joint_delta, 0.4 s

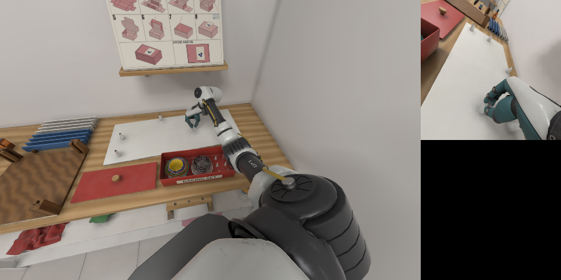R joints 43 26 69 49 -87 -47, 592 -363 56, 0 0 -100, 74 68 0, 5, tips 14 36 124, 24 55 126, 7 57 125, -10 40 63, -22 39 57. Torso joints 359. Base. Camera 69 -55 608, 51 -43 -75, -63 -78 2

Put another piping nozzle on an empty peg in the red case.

R521515557511441549495t501507498i499494498m500497499r500501497l501501498 B500500500
